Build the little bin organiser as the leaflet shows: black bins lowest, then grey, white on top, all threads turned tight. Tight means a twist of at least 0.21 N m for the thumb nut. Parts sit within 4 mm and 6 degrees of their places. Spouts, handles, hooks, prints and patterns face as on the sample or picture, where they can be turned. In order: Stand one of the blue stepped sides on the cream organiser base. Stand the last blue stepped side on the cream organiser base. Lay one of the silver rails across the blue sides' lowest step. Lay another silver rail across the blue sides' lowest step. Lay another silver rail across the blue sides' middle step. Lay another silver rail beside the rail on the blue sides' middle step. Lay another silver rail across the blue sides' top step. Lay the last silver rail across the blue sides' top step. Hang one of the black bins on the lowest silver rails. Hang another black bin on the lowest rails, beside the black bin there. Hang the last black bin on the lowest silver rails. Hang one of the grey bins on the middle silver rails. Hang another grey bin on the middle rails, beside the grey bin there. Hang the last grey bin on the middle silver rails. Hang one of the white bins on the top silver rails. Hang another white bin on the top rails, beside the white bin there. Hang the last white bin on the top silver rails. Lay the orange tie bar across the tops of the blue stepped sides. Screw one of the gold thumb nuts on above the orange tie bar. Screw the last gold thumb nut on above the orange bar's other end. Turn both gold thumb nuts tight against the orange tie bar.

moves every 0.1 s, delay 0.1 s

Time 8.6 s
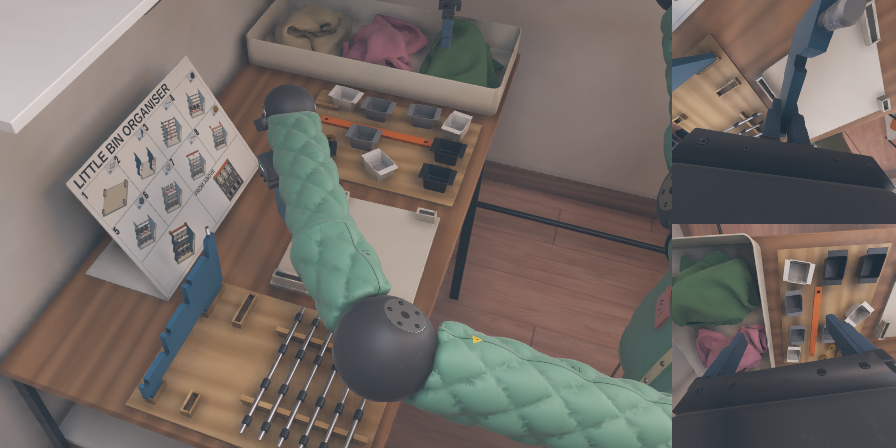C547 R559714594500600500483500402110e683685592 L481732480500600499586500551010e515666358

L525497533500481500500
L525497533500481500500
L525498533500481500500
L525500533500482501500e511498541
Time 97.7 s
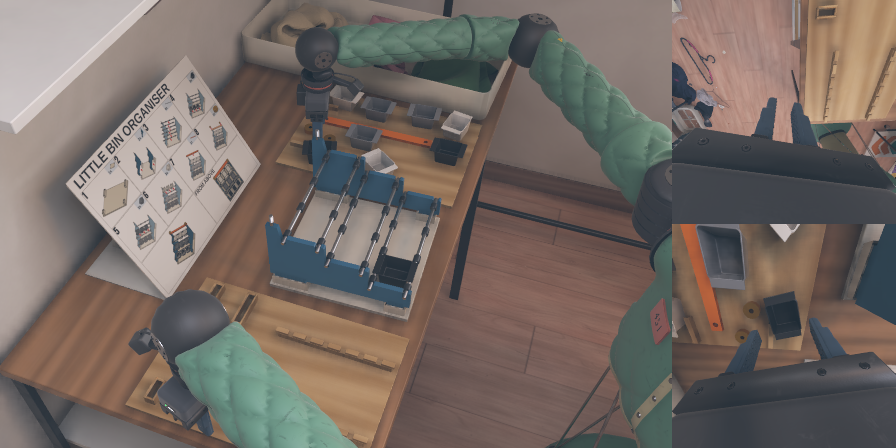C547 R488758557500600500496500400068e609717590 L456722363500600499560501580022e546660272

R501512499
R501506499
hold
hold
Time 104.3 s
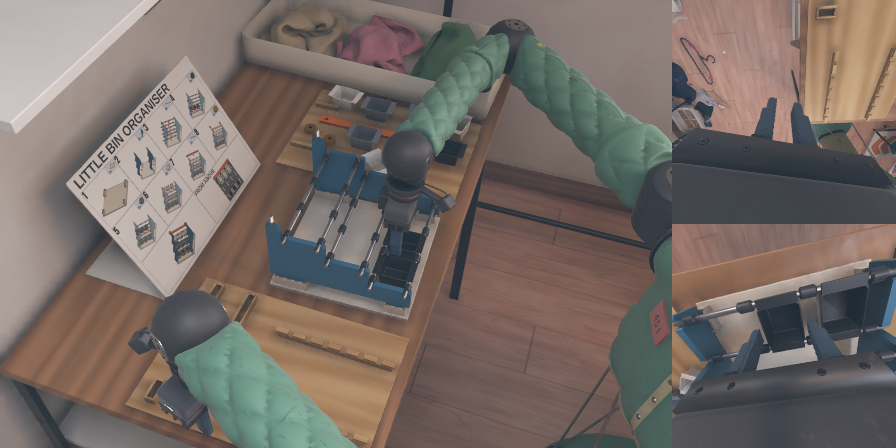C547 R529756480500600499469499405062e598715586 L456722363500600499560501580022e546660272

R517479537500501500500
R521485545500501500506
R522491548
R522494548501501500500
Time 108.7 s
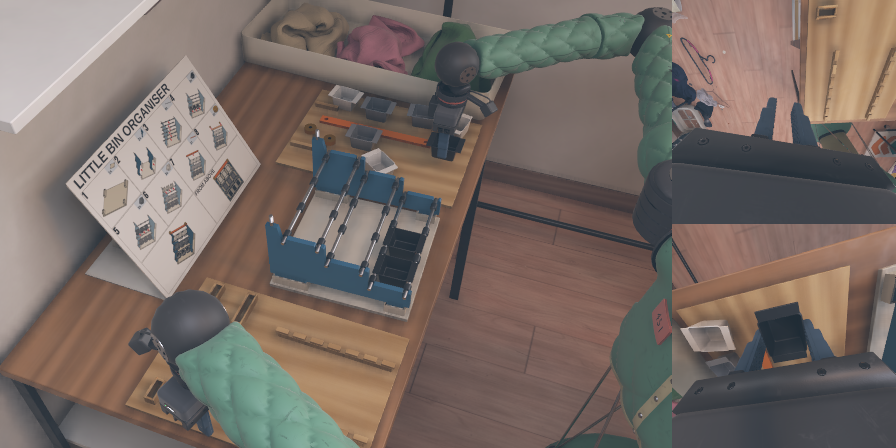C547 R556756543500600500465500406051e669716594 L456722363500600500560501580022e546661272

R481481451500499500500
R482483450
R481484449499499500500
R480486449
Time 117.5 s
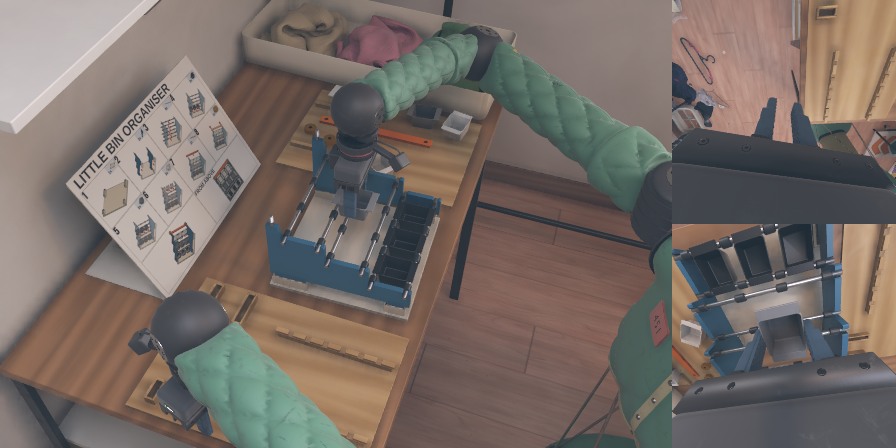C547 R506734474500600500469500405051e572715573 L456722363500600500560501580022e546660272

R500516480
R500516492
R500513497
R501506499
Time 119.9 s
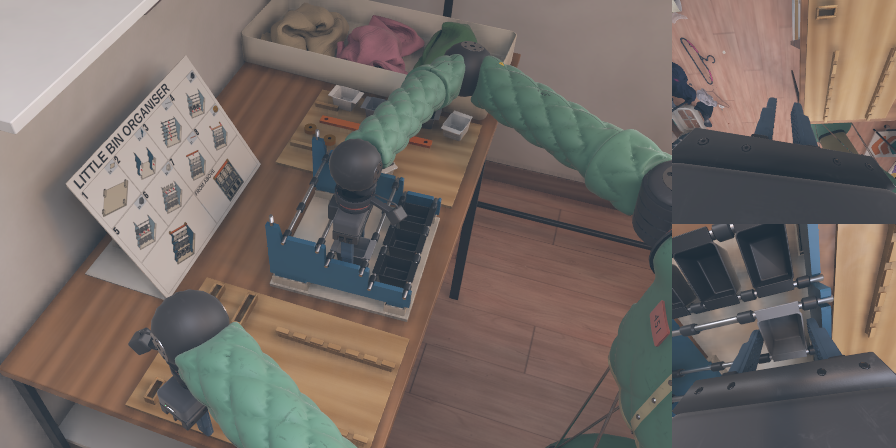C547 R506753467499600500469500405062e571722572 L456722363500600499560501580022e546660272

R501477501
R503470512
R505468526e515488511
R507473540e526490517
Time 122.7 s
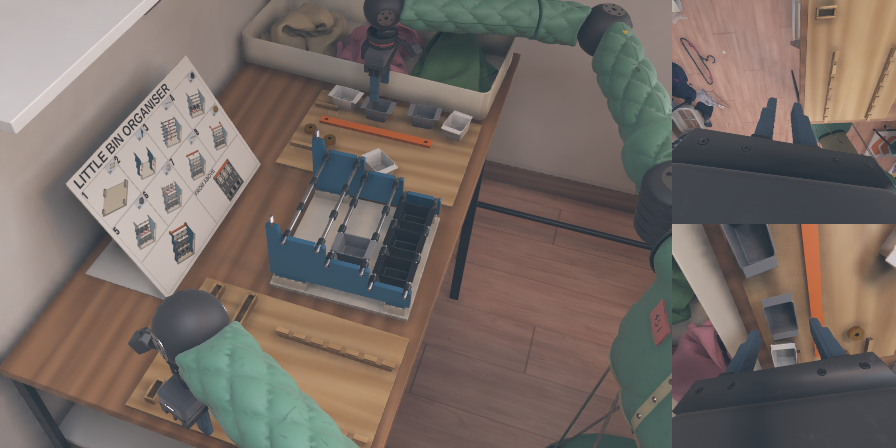C547 R523757596500600500465500406068e650714596 L456722363500600499560501580022e546661272

R501512500
R501506499
hold
hold
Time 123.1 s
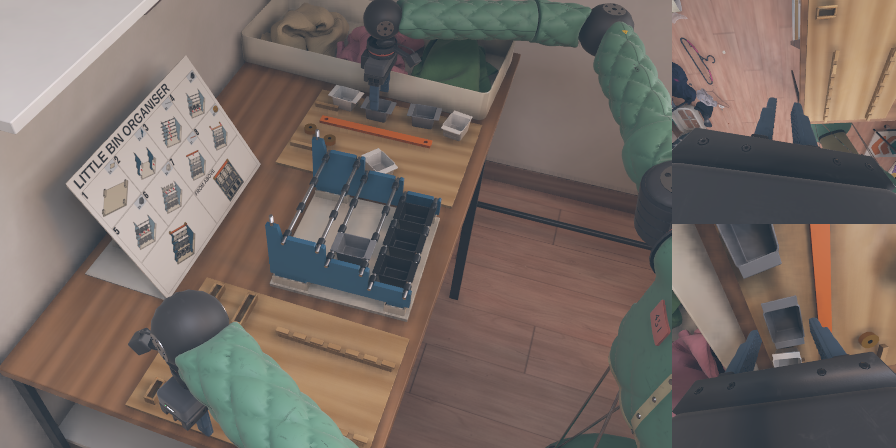C547 R524762597500600500465500406068e650714596 L456722363500600500560501580022e546661272

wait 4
R500497498
hold
hold
hold
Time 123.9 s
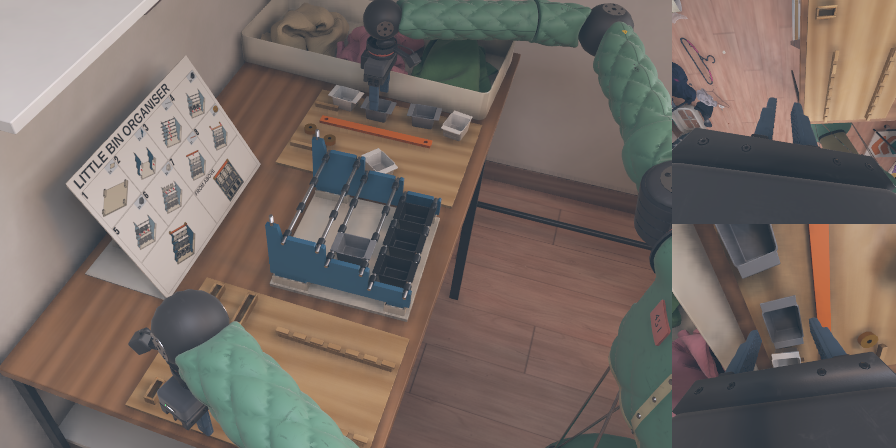C547 R523762596500600500465500406068e650714596 L456722363500600499560501580022e546661272

R501508500
R500516500
R500519500
R500514500500500501500
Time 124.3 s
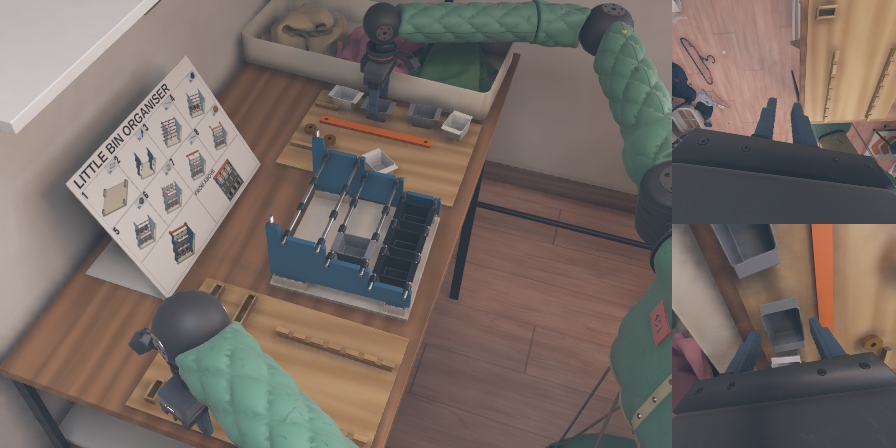C547 R523766596500600500465500406068e650714596 L456722363500600499560501580022e546661272

R501507499
R501501499
hold
R501498499501500500480
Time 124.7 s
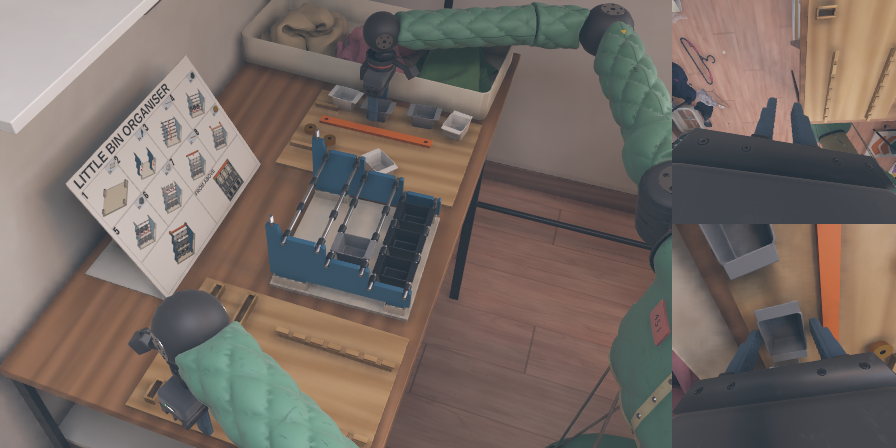C547 R523770596499600500465500406068e650714596 L456722363500600500560501580022e546661272

hold
R501498499500500500500
hold
hold
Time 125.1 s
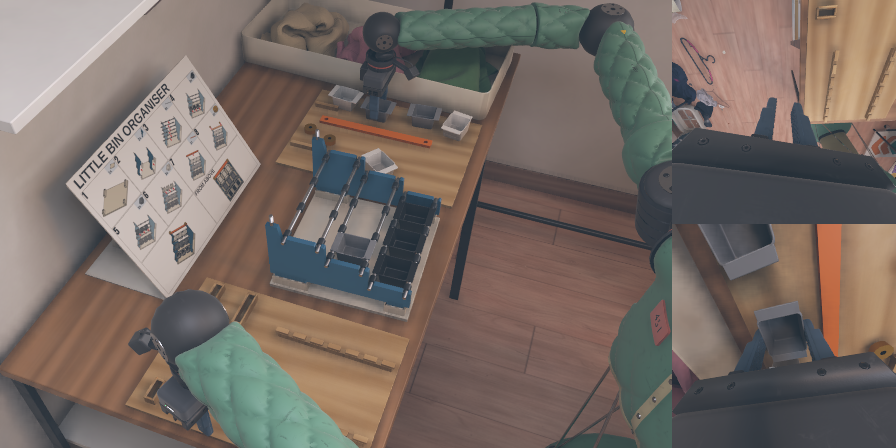C547 R523770596500600500465500406051e650714596 L456722363500600500560501580022e546661272

R501498499500500500496
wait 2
R501489499
R501478497
R500468486
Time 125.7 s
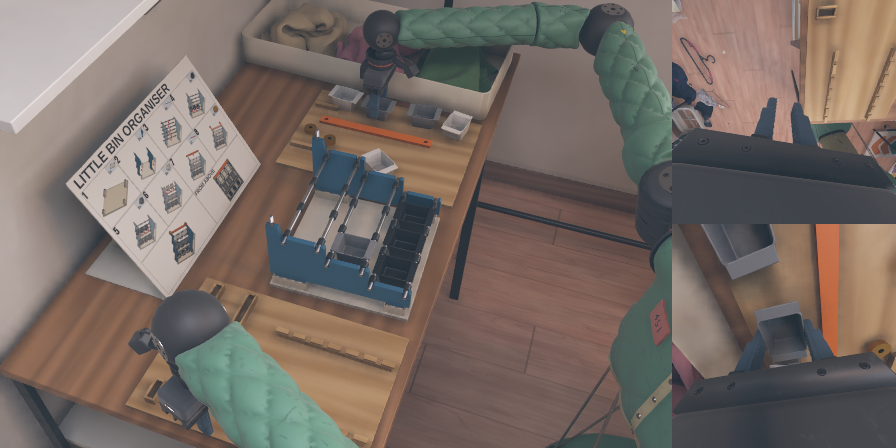C547 R523766596500600500465500406051e650713596 L456722363500600499560501580022e546661272

R498463473
R496464463500499500500
R496468456
R496472451
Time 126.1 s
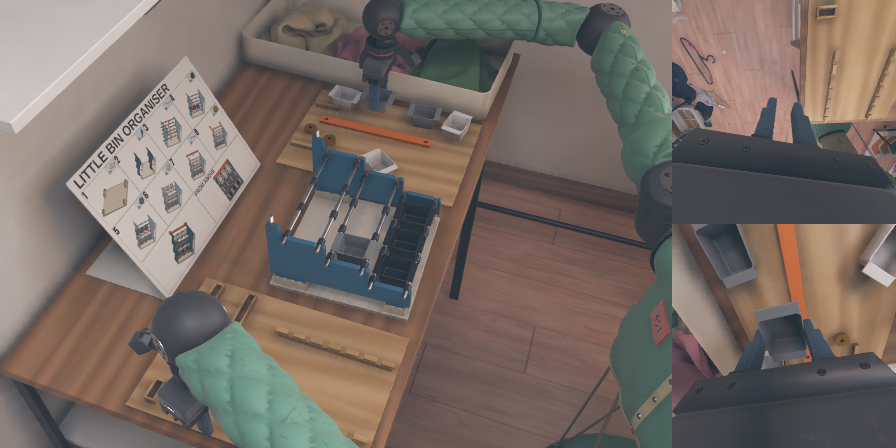C547 R522753582499600500465500406051e647713596 L456722363500600500560501580022e546661272

R495474450
R496476450500499500500
R495477449
R496480449
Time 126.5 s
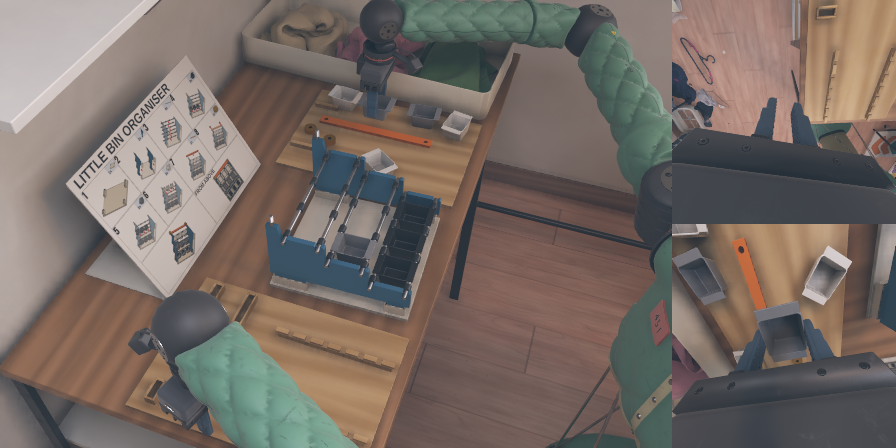C547 R520743562499600501466500406051e639714596 L456722363500600499560501580022e546661272

R495481447
R495482447
R495483447500499500500e463500495 Le495502506
R495485447
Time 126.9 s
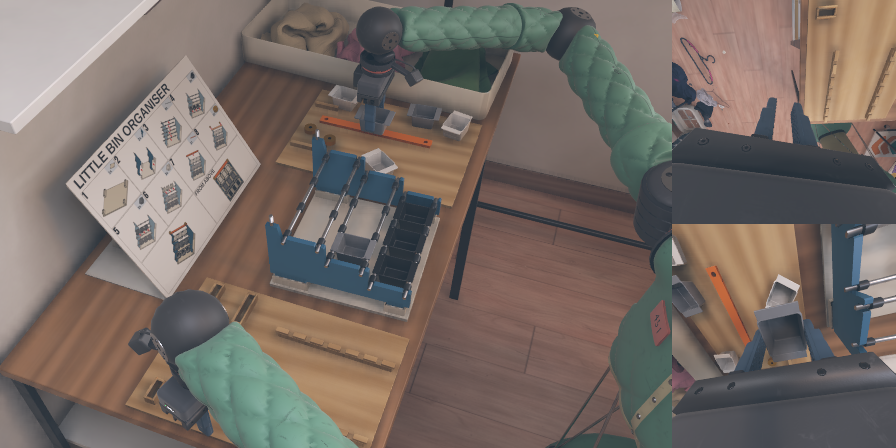C547 R517736540499600501467501406051e627715594 L456722363500600499560501580022e546661272

R496485446
R496488446499499500500
R495489445
R495491445
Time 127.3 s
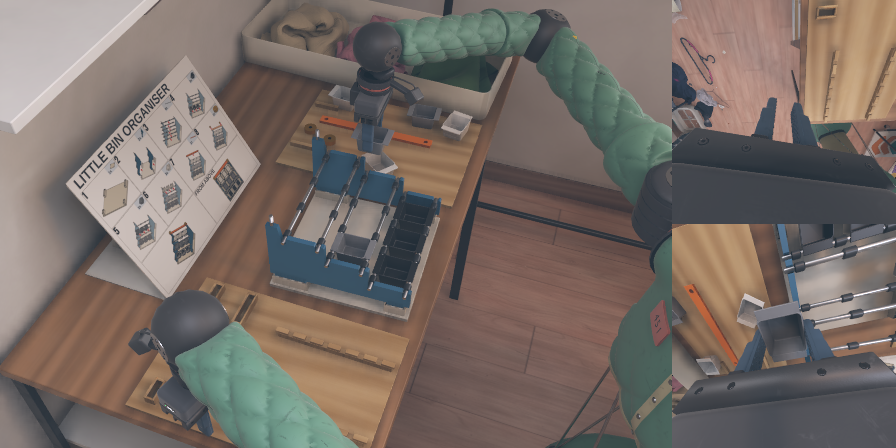C547 R515731518499600501468500405051e611715591 L456722363500600499560501580022e546661272

R495494446500499500500e455498485
R495498445
R496502447
R496511453
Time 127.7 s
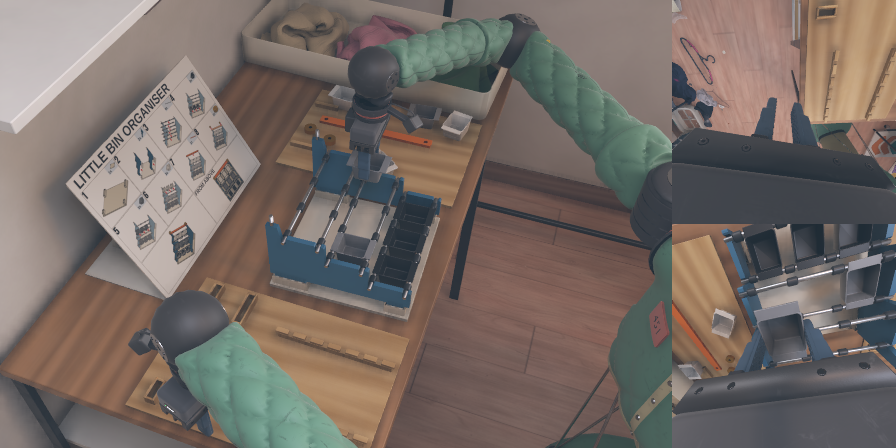C547 R513731495499600501469501405051e593714584 L456722363500600500560501580022e546661272

R497518464
R499521477
R500519489
R501516496500499500500
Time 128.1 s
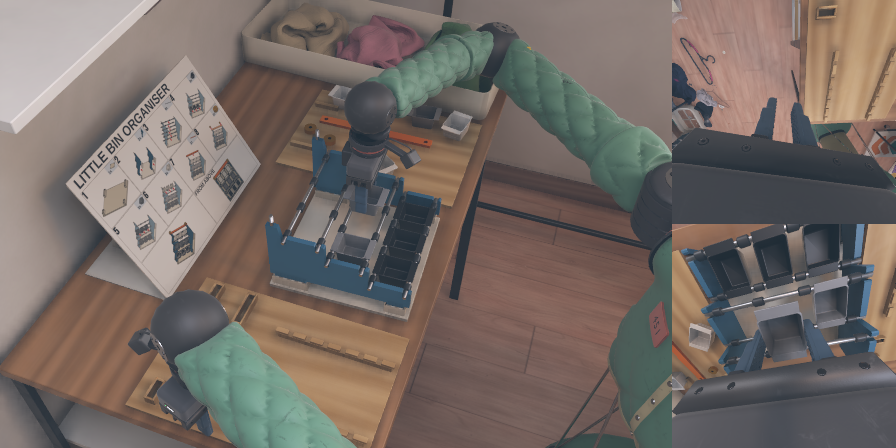C547 R512740485499600501469500405051e586717581 L456722363500600499560501580022e546661273

R501511499
R501506499
hold
hold
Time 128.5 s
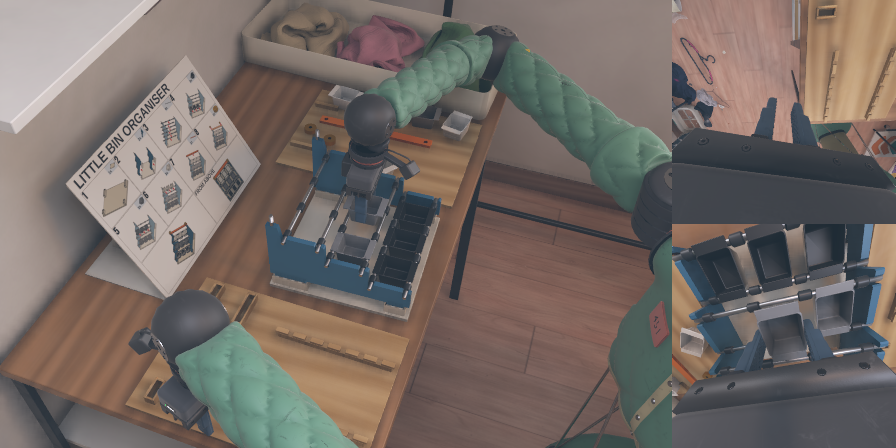C547 R512743485499600501469500405051e586718581 L456722363500600500560501580022e546661272

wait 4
R502499500
hold
hold
hold
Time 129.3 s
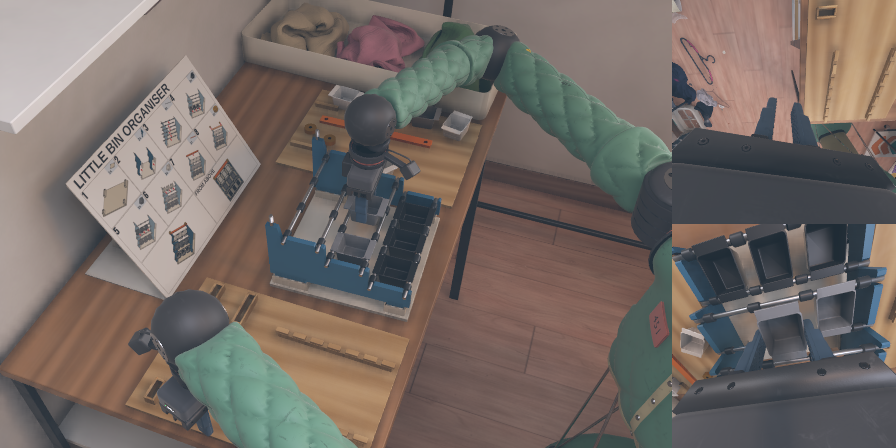C547 R512743485499600501469500405051e587718582 L456722363500600499560501580022e546661272

R500505498
R499512498499501500500
R499517498e499504499
R500517499 Le494504505
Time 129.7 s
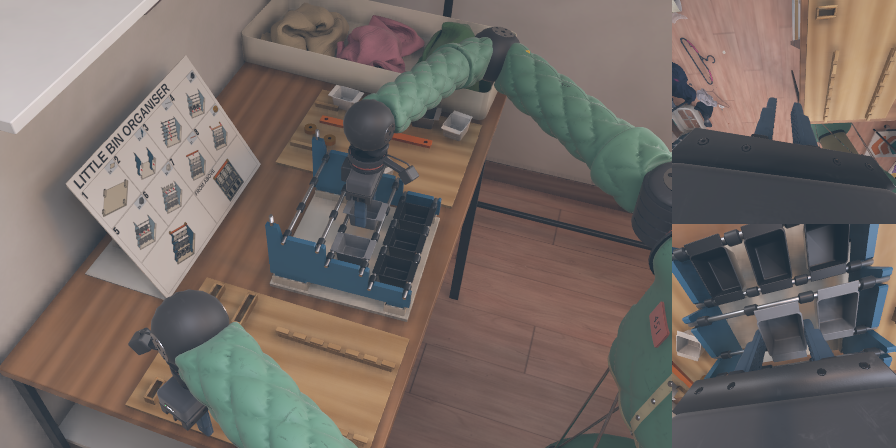C547 R511748485500600500469500405051e587719582 L456722363500600499560501580022e546660272

R501514499e498505499
R501510499500500500511e497504498
R500501499e496502498
Re496501497
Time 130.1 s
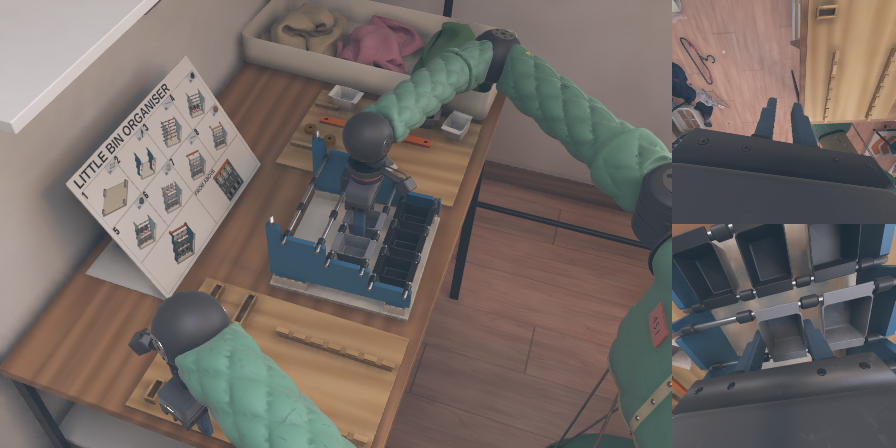C547 R511753484500600500469500405052e588720582 L456722363500600500560501580022e546660272

hold
hold
hold
hold
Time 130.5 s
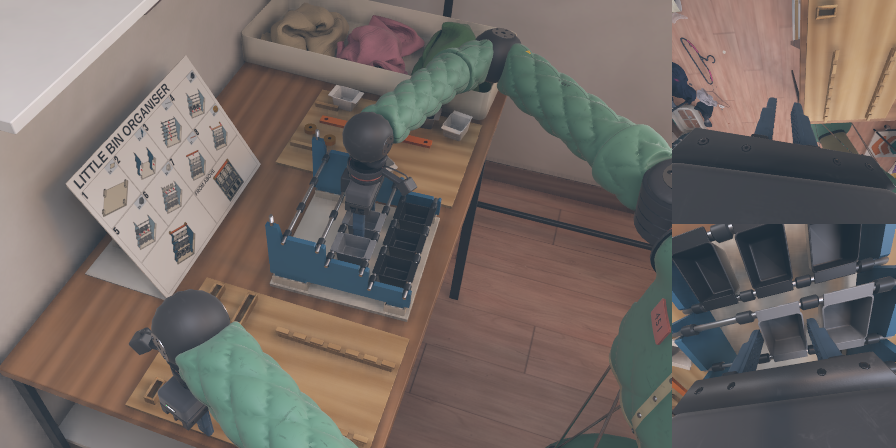C547 R511753485500600500469500405062e588720582 L456722363500600499560501580022e546660272

hold
hold
R501489499
R502479502
R506474514
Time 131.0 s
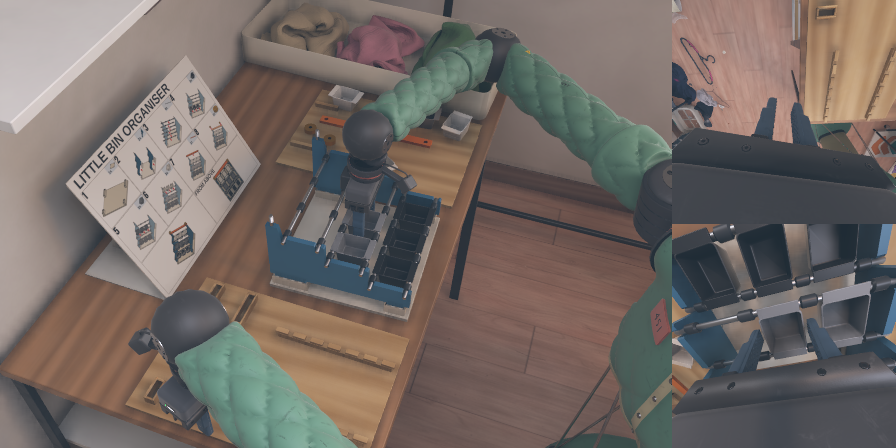C547 R511749485500600500469500405062e588719582 L456722363500600499560501580022e546660272

R512476528
R518482541500499500500
R520489548
R521495552
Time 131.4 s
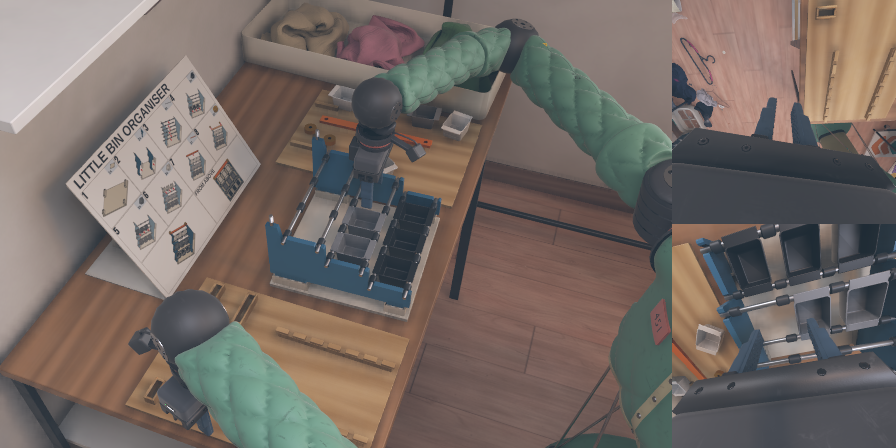C547 R517742501499600499470499405062e603717589 L457722363500600499560501580022e546660272

R521498551501500500506
R520499550501499500500
R521500551
R521501552
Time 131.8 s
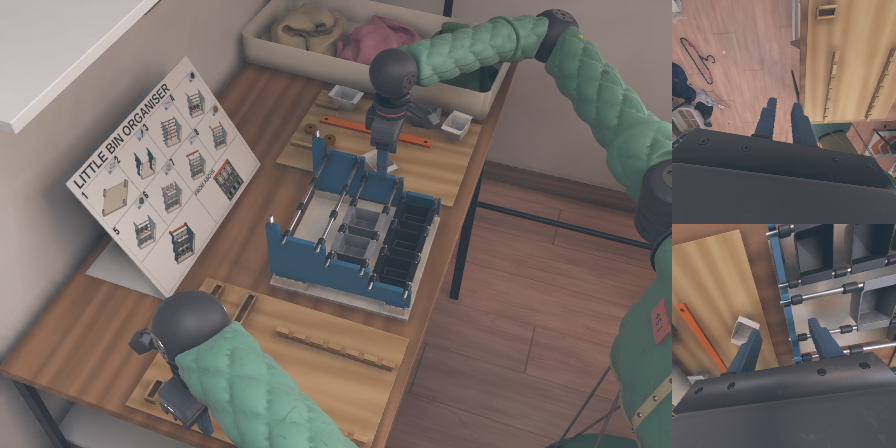C547 R525742522499600500470500404068e626715594 L456722363500600500560501580022e546660272

R521502551
R521503550
R521504552500499500500
R521505551e539496500
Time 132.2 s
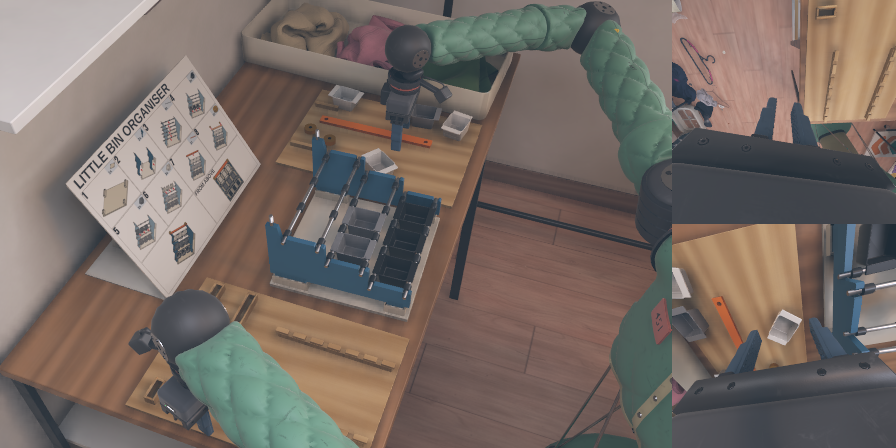C547 R534744545499600500471499404068e648711596 L456722363500600500560501580022e546660272

R520506550e535500499
R520507551
R520508549
R521509550501499500500
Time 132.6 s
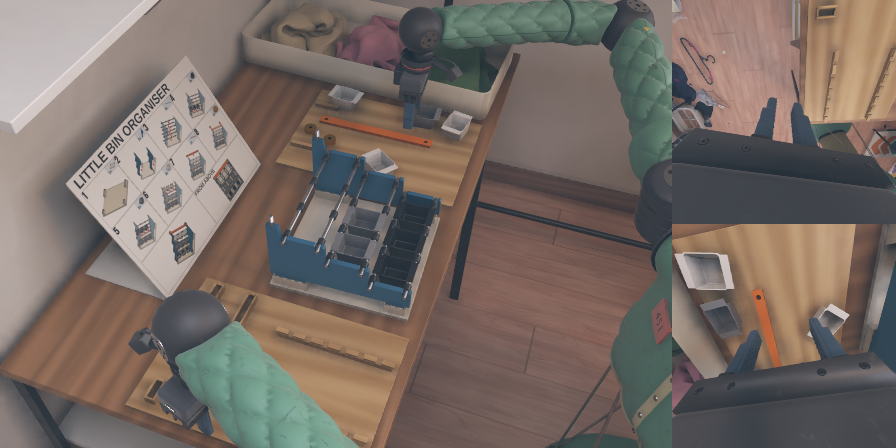C547 R542748566500600499471499404068e664710595 L456722363500600500560501580022e546660272

R520510548
R519513545
R516516538e514499497
R511517526
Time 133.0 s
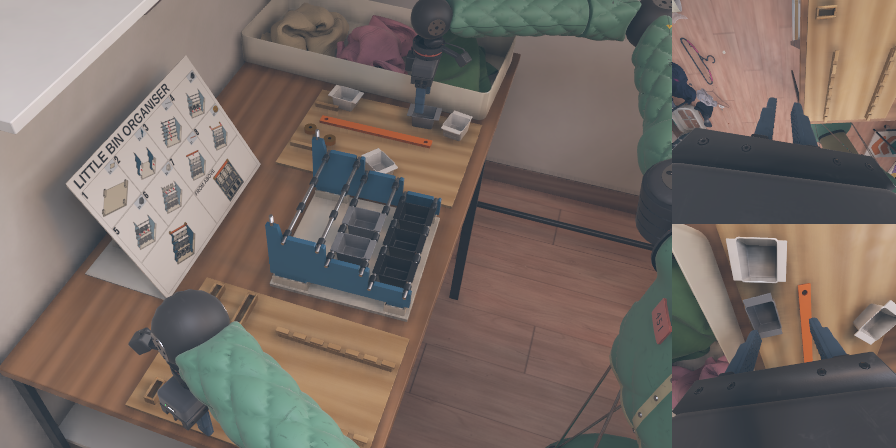C547 R549754585500600500472499404068e675708593 L456722363500600500560501580022e546660272

R506516515
R503514506
R502512501
hold
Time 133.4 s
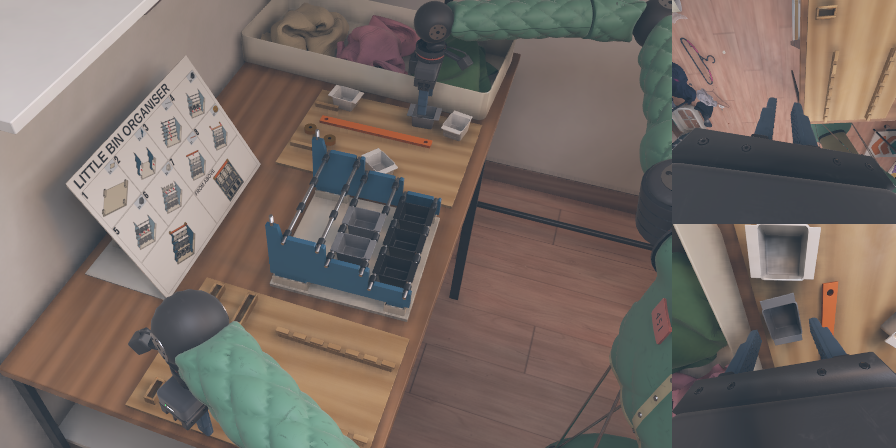C547 R551761589500600500472500404068e678707592 L456722363500600500560501580022e546661272

R501500499
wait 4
R500498499
hold
R500498499
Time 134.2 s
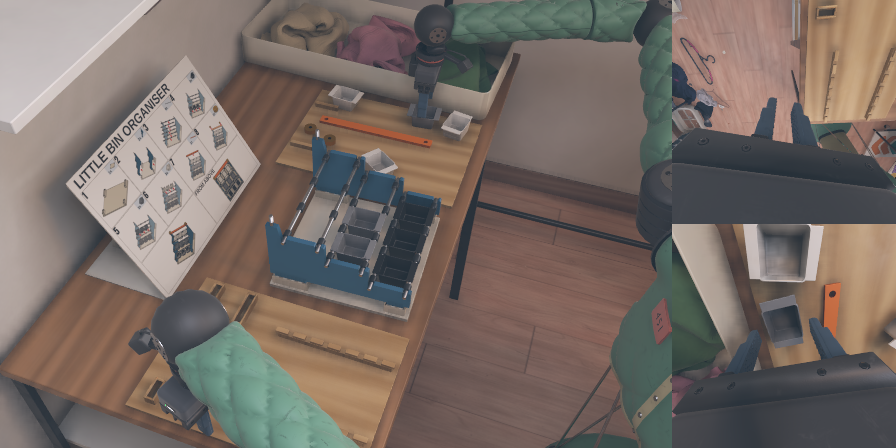C547 R550762589500600500472500404068e678707592 L456722363500600499560501580022e546660272

hold
hold
R501507499500499500500
R502516500
R502519500
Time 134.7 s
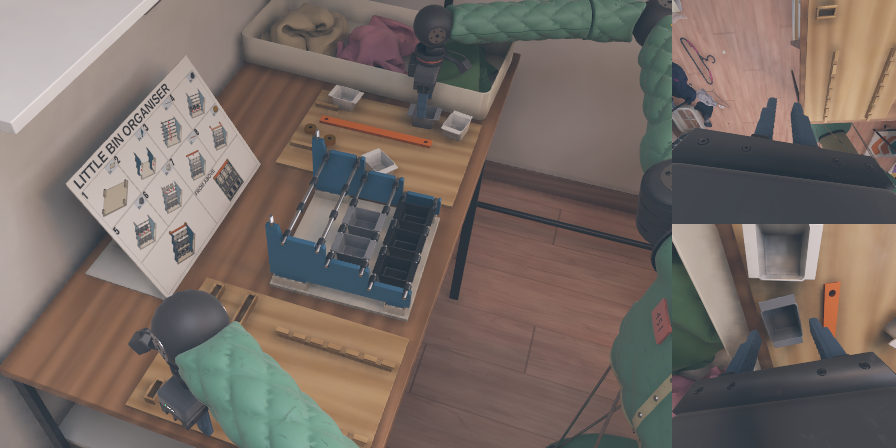C547 R550764589500600500473500404068e677707592 L456722363500600500560501580022e546660272

R502515500
R501507499
R501501499
hold
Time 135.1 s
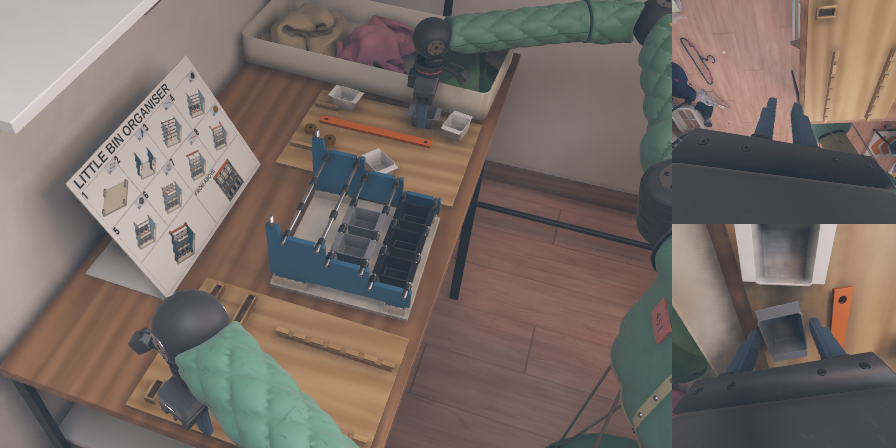C547 R551770590500600500473500404068e677707592 L456722363500600499560501580022e546660272

R501498500500500500480
hold
hold
hold
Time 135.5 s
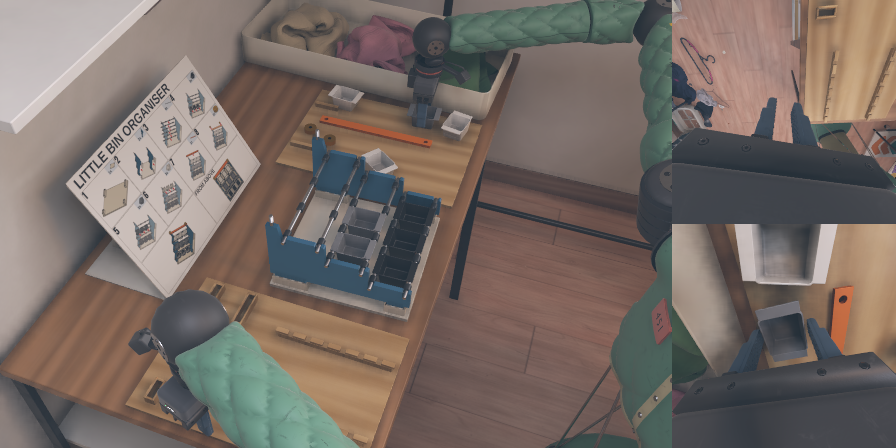C547 R551770590500600500473500404051e677707592 L456722363500600499560501580022e546660272

hold
hold
R501498499500500500496
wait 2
R501488498e492506502
R499477494
R493468481
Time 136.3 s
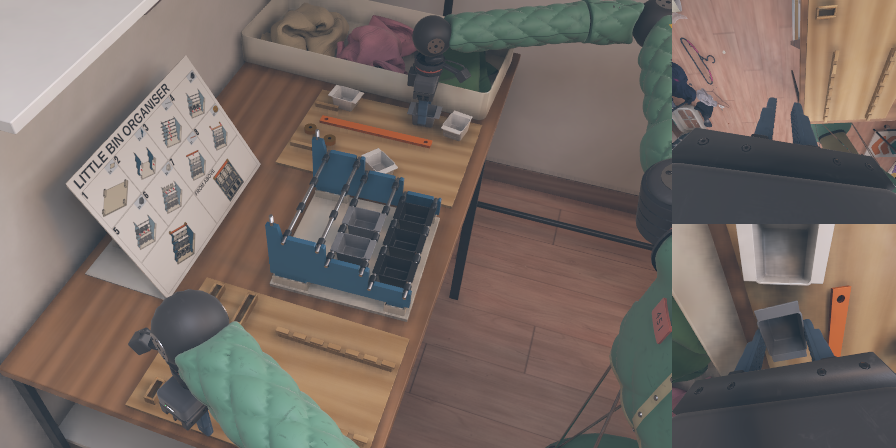C547 R550765589500600500473499404051e677708592 L456722363500600499560501580022e545660272

R488467466
R484468455
R483473452500501500500
R482476449e462509506
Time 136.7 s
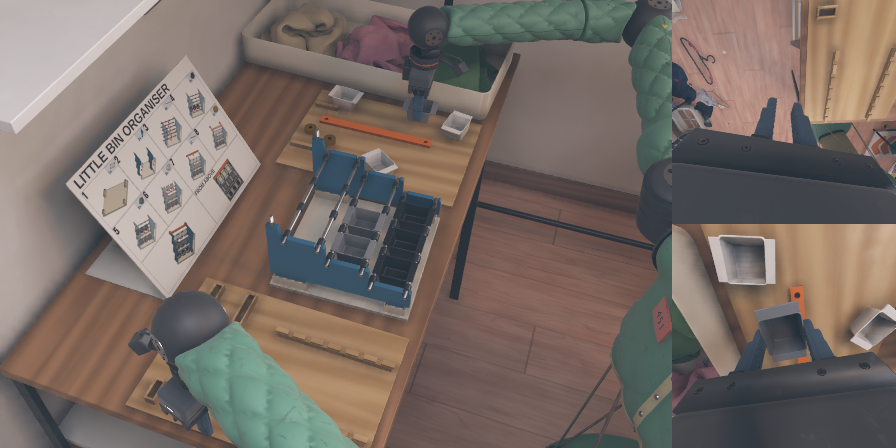C547 R544753573500600500473500404051e669709594 L456722363500600500560501580022e545660272

R481477448
R481479449
R481479448499501500500
R481481446
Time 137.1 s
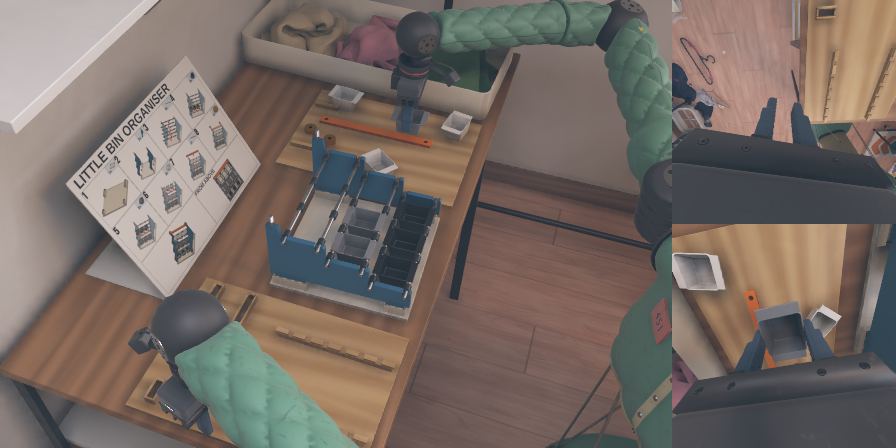C547 R536745551500600500472500404051e653712596 L456722363500600499560501580022e546660272

R481483445
R481485447500501500500
R480485447
R480487447
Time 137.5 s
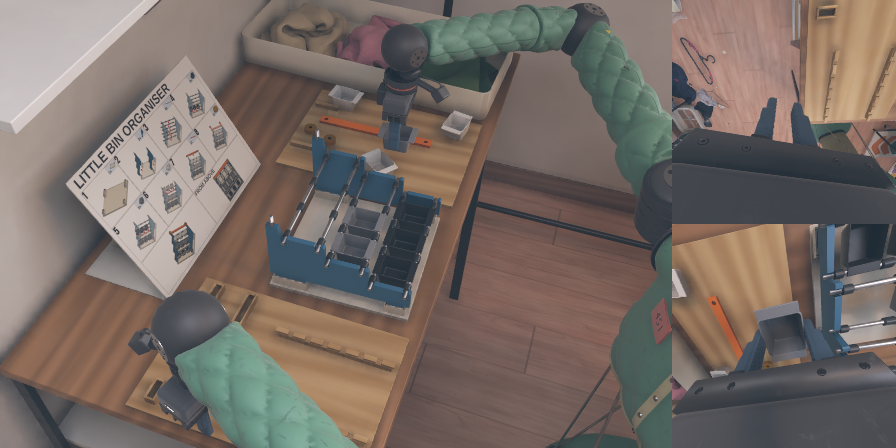C547 R527739529500600500470500404051e631714595 L456722363500600499560501580022e546660272

R481489446
R482493449e444503488 Le495504505
R484498453e449502487
R488505466500501500500
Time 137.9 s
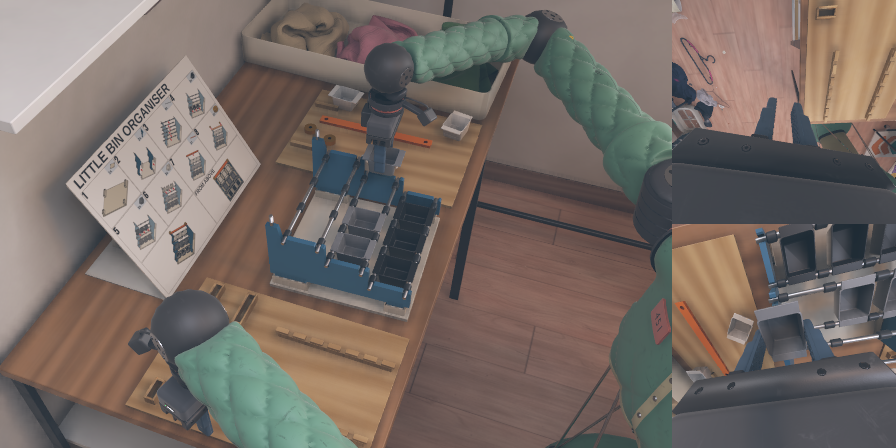C547 R519737508500600500470500404051e609715590 L456722363500600499560501580022e546660272

R494511479
R498513490
R500512497
R501507500
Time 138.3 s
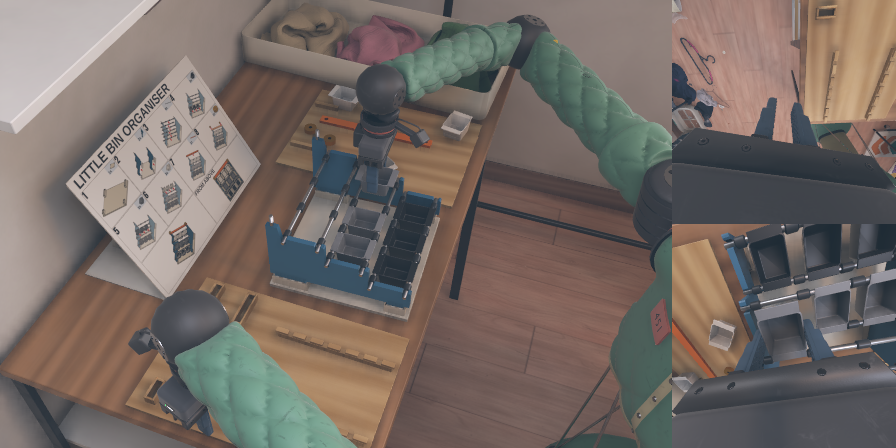C547 R517742502500600500470500405051e604716589 L456722363500600499560501580022e546660272

hold
R501498499
hold
hold
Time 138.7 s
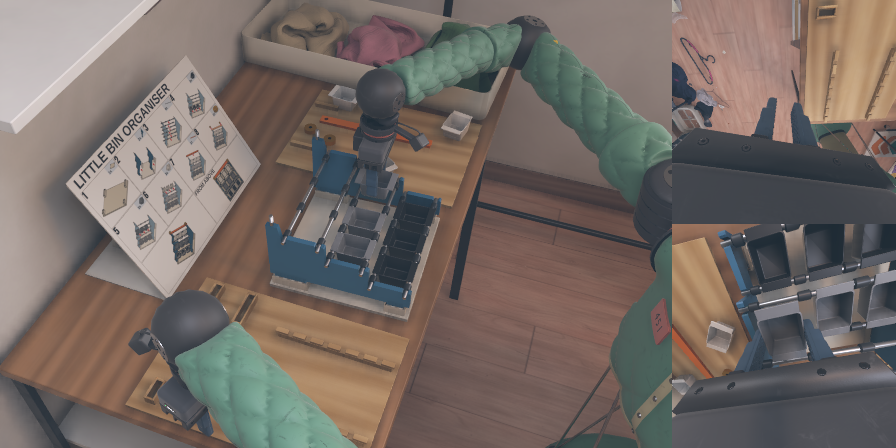C547 R517743502500600500470500405051e604717589 L456722363500600500560501580022e546660272

hold
hold
R502498499
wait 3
R500506500
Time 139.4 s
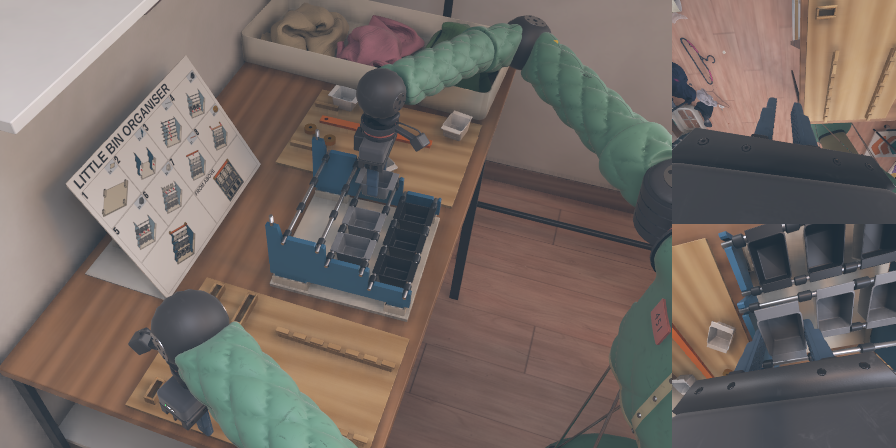C547 R518743502500600500470500405051e605717589 L456722363500600499560501580022e546660272

R499513500
R499518500
R500518499
R501514499
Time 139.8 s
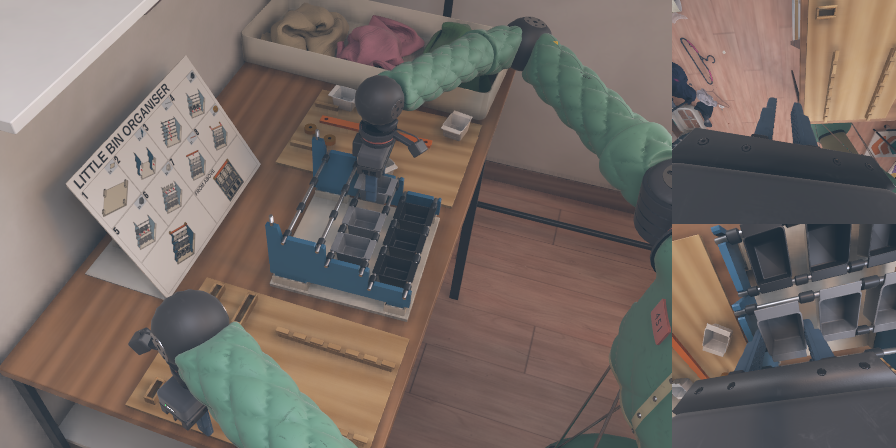C547 R517749503500600500470500405051e606718589 L456722363500600499560501580022e546660272

R501509499500500501511
R501504499
hold
hold
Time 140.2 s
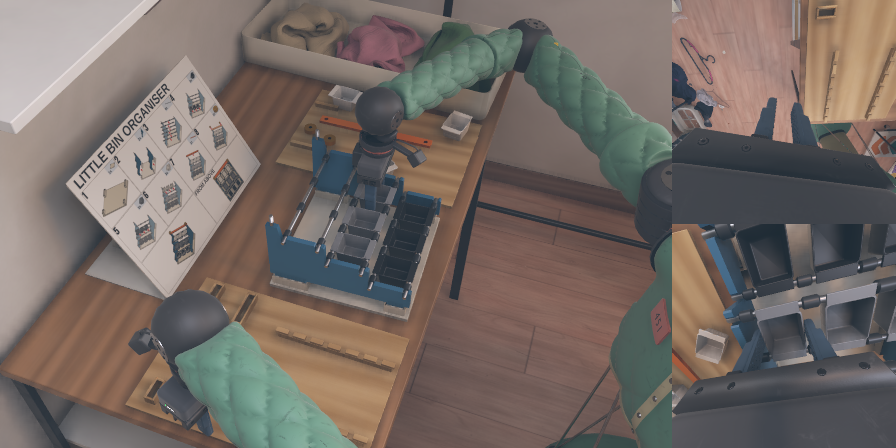C547 R517753503500600500470500405062e606719589 L456722363500600499560501580022e546660272

hold
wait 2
R501488499
R501476501500501500500
R502464508500504500500
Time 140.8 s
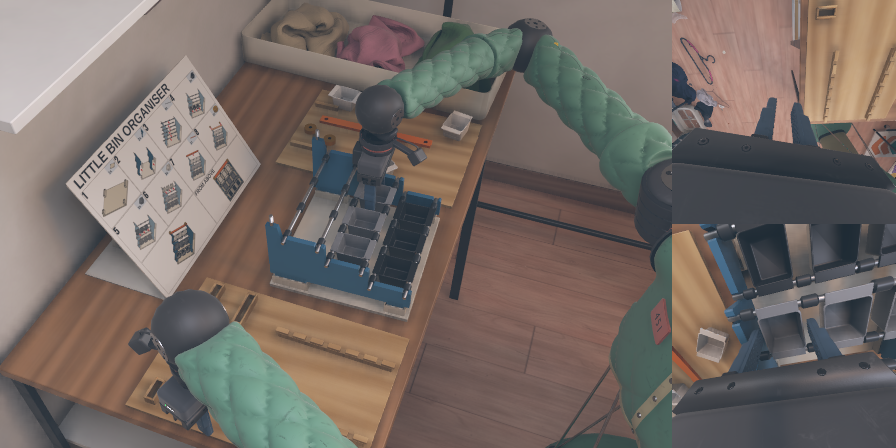C547 R517749503499600500469500405062e606718589 L456722363500600499560501580022e546660272

R503460516500508500500
R505466527500513500500
R506477535500517500506
R506488540500519500500
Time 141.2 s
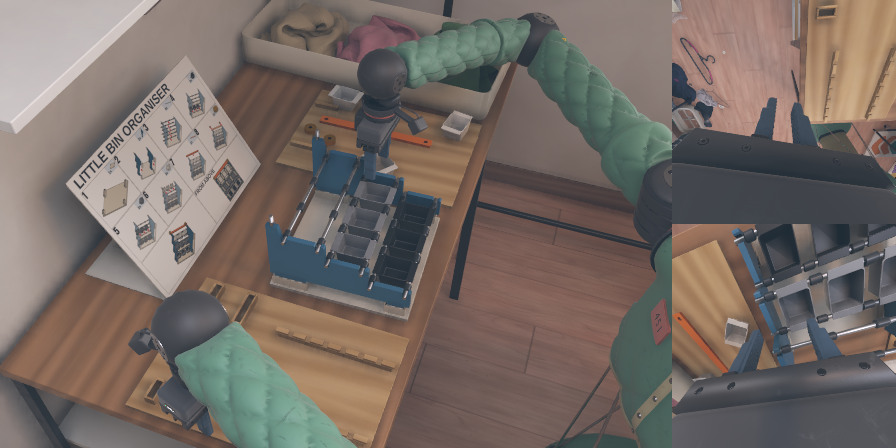C547 R518736514499600499453499412062e612715591 L456722363500600500560501580022e546660272

R506496540500520500500
R505504541500520500500
R505510540501520500500
R506520540501520500500
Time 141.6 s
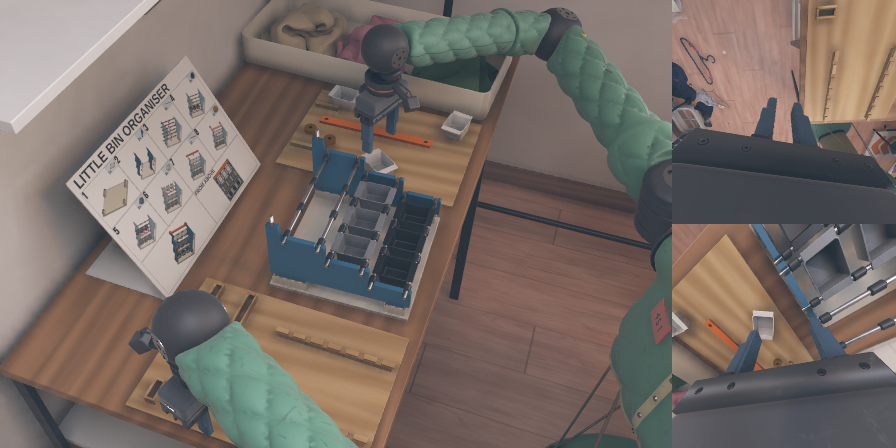C547 R520737531499600499430499429068e625714594 L456722363500600500560501580022e546660272

R506528537500518500500
R505535529500514500500
R503537520501510500500
R502534511501506500500
